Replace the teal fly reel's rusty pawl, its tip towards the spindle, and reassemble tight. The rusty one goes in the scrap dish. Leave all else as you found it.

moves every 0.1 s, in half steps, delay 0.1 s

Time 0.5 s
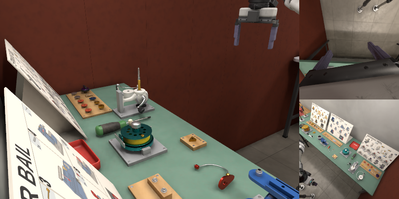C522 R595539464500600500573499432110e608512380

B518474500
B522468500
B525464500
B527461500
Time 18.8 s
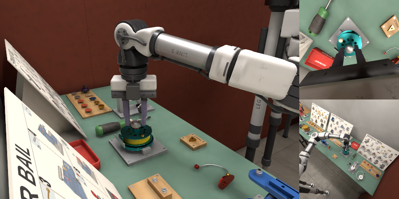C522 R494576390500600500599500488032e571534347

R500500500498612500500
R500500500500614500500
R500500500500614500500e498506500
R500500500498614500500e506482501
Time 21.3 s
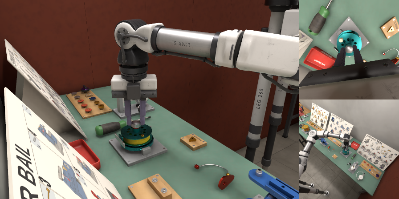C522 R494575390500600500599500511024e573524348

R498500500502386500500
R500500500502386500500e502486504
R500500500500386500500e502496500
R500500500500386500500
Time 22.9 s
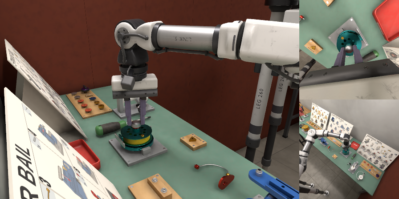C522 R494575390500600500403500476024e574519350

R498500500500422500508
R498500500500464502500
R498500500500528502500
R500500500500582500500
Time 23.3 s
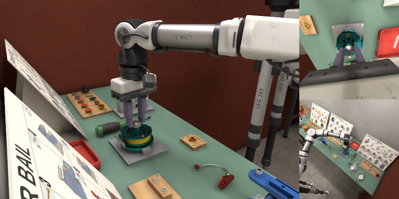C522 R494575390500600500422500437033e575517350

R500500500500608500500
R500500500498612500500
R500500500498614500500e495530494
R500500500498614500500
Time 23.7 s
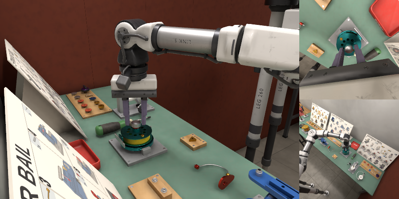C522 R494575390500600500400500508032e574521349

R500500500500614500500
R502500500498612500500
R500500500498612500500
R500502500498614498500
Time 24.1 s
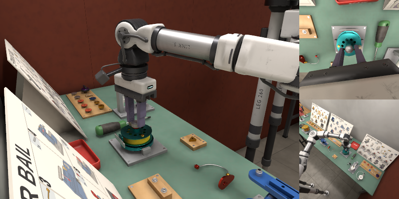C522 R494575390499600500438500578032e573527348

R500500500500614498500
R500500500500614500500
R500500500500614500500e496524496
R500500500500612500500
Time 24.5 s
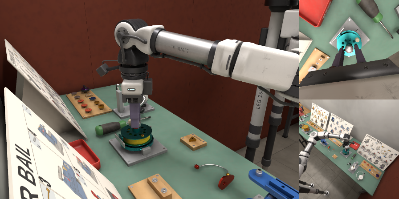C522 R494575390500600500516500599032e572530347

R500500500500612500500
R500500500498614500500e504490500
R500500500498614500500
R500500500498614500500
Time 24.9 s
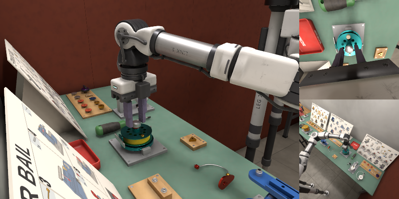C522 R494575390500600500583500556032e572533347

R500502500500614500500
R500500500500614500500e498506500
R500500500500612500500e502484502
R500500500498612500500
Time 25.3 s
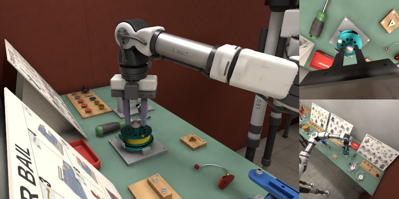C522 R494575390500600500597500478032e571534347

R500500500498614500500
R500500500500614500500
R500500500500614500500e498496502
R500500500498614500500e502484502
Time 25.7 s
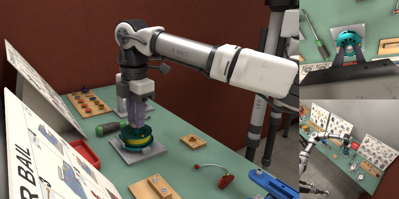C522 R494575390500600501550501414032e571533347

R500500500498614500500
R500500500498606500484
R500500500500576500500
R500500500500544500500
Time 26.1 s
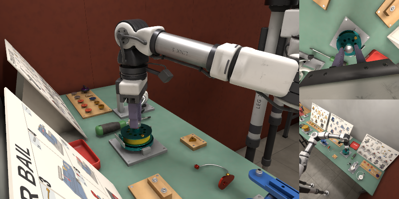C522 R494575390500600500475500403032e572533347

R500500500500518500500
hold
hold
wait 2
R500500500500454500500
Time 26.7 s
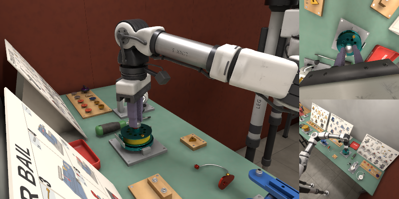C522 R494575390500600500463500407024e571533347

R500500500500410500500
R500500500500388500500
R500500500500388500500
R500500500502386500500
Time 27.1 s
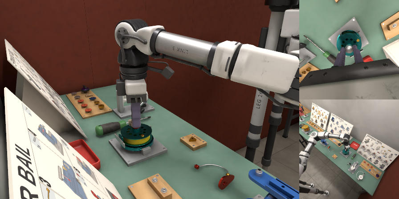C522 R494575390500600500524500403024e572531347

R500500500502386500500
R500500500502386500500
R500500500500388500500
R498500500500386500500
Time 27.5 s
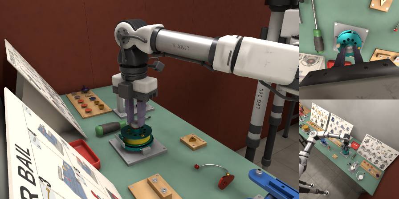C522 R494575390500600500587500452024e573527347

R498498500500386502500
R500498500502386502500
R500498500502388502500
R500498500502388500500
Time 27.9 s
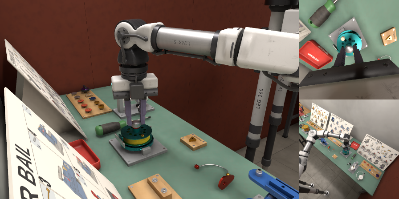C522 R494575390500600500595500531024e574523348

R500498500500386500500e501484506
R500498500500386500500e500496502
R498498500500386500500
R500498500500386502500e502496500
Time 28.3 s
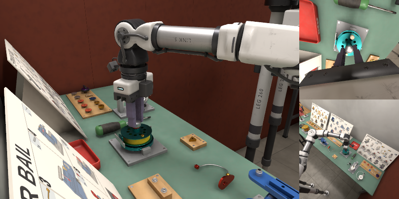C522 R494575390500600500543500590024e574520349

R500498500500386502500e500504498
R500498500502386500500
R500500500502386500500e498502500
R500500500500388500500e498504500
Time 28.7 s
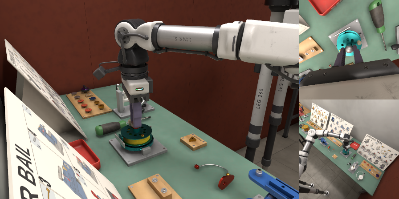C522 R494575390500600500462500593024e574519349

R500500500500388500500
R500500500500386500500e500500500
R500500500502386500500e500504498
R500500500502386502500
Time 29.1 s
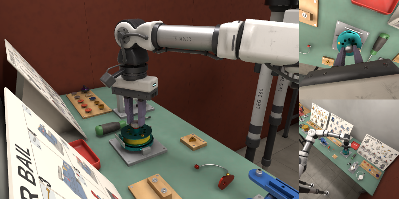C522 R494575390500600500407500536024e574519350

R500500500500386502500e500502500
R498500500500386500500
R498500500502392500510e500494502
R498500500502422500508
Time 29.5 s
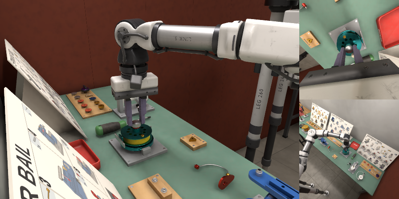C522 R494575390500600500414500448024e575518350

R498500500500464500500
R498500500500528500500
R500500500500582500500
R500500500500608500500
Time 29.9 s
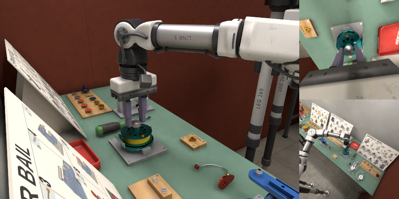C522 R494575390500600500414500450032e574518350

R500500500498614500500
R500500500498614500500
R502500500500614500500e497530492
R500500500500612500500
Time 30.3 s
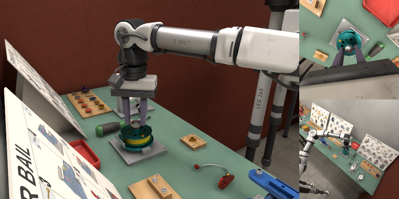C522 R494575390500600500404500529032e573522349

R500500500498612500500
R500500500498614500500
R500502500500614500500
R500502500500614500500
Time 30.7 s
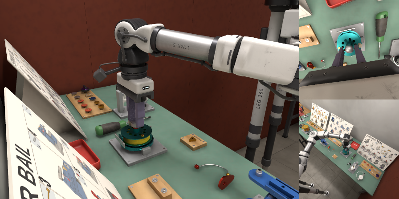C522 R494575390500600500456500590032e573527348

R500500500500614500500
R500500500498614500500
R500500500498612500500e492524499
R500500500500612500500e496512500
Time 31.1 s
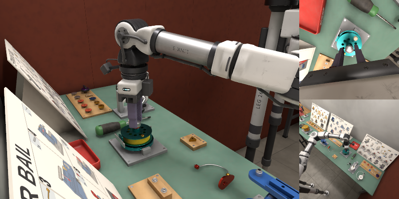C522 R494575390500600500535500594032e572531347

R500500500500614498500e504490500
R500498500498614500500
R500500500498614500500
R500502500500614500500
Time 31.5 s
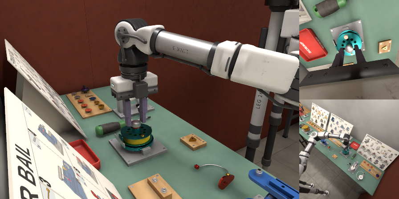C522 R494575390500600500592500538032e572531347

R500500500500612500500e498496502
R500498500500612500500e502484502
R500498500498614500500
R500502500498614500500
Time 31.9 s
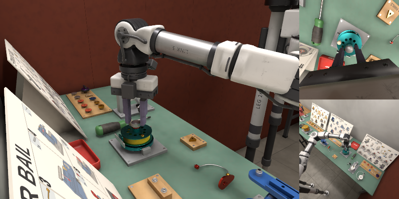C522 R494575390500600500591500459032e572531347

R500502500498614500500
R500500500500614500500e500498500
R500500500500614500500e502486502
R500500500498612500500
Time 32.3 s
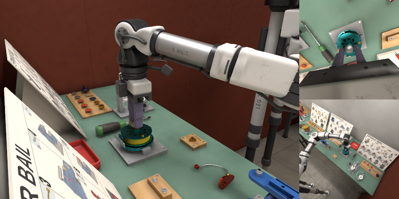C522 R494575390500600500531500405032e572533347

R500500500498606500484
R500500500500578500500
R500500500500544500500
R500500500500518500500
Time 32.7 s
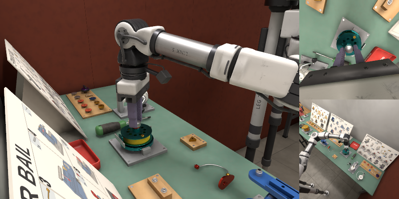C522 R494575390500600500467500405025e571533347

hold
hold
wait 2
R500500500500456500500
R500500500500414500500
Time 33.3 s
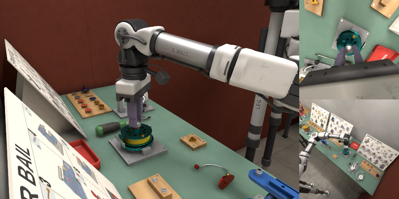C522 R494575390500600500463500407024e571533347

R500500500500394500500
R500498500500392500500
R500498500500392500500
R500498500502392500500
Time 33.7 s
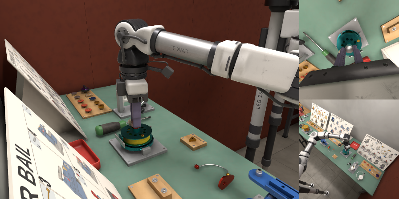C522 R494575390500600500531500405024e572530347

R500498500502392500500
R500498500500392500500
R500498500500392500500
R500498500502392502500
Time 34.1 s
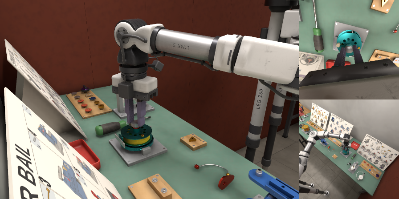C522 R494575390500600500589500454024e573526348

R500498500502392502500
R500498500500392500500
R498498502500392500500
R498498502500392500500
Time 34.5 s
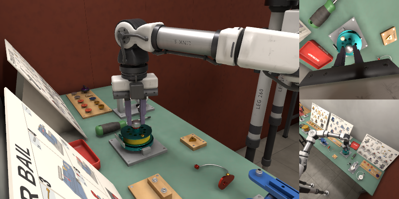C522 R494575390500600500595500530024e574522349

R498498500502392502500e504488502
R500500500502392502500e502502496
R500500500502392502500
R500500500500392500500e500500500
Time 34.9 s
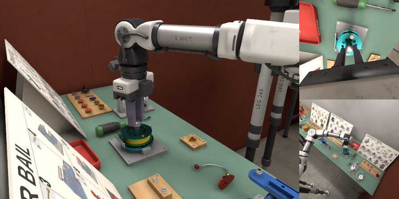C522 R494575390500600500547500588024e574519349

R498500500500392500500e498506500
R498502500500392500500
R498500500502392502500e500498500
R498498500500400502500e500508496
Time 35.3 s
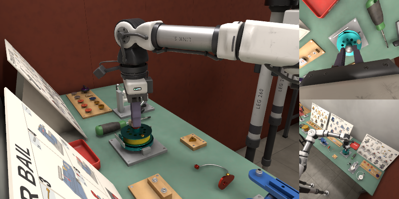C522 R494575390501600500471500596024e574519350

R498496500500436500500
R500494500500474500500
hold
R500498500
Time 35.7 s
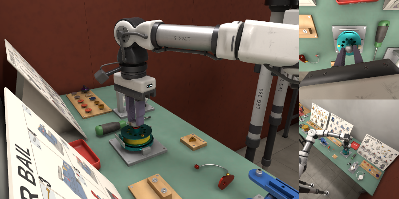C522 R494574390500600500430500571024e574519349

hold
hold
R502488498500512500500
R507476493500526500500
R518474477500552500500
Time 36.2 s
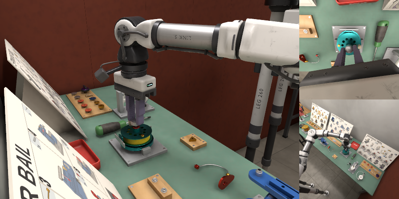C522 R494573390500600500432500573024e574519349

R534480459500576500500
R547490440500588500500
R556500431498592498500
R554520432498592498500
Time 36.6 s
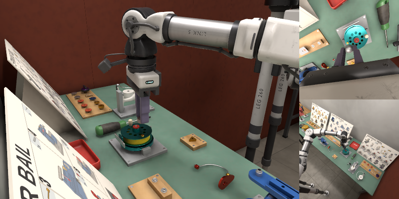C522 R500569382499600500474500596024e582521344

R547540442498592498500
R529564462500590500500
R514578483500590500500
R502574496498592500500
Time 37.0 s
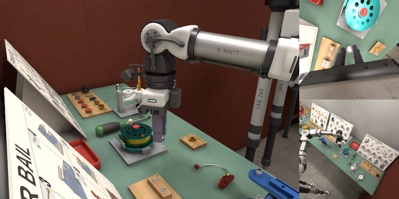C522 R509577370500600500539500592024e593529337

R500560500498592500500
R500542502500592500500e496540496
R500530500500584498500
R500516500500554500500
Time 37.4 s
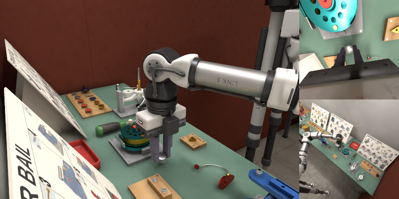C522 R510590370500600500587500549024e593539335

hold
R500500500500504500500
hold
hold
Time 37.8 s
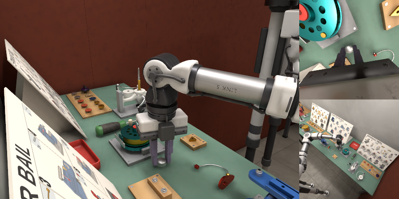C522 R510592370500600500597500526024e593541335

hold
R500502500
R500504500
R500506500
R500506500
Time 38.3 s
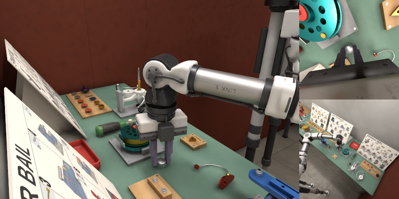C522 R510592370500600500596500526024e593541335

R500506500
R500506500
R500500500
hold
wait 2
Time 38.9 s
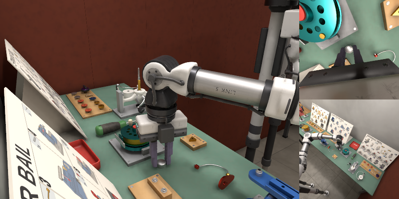C522 R510593370500600500596500526024e593541335

hold
hold
R500500500500500500510
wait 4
R500488500500504500500
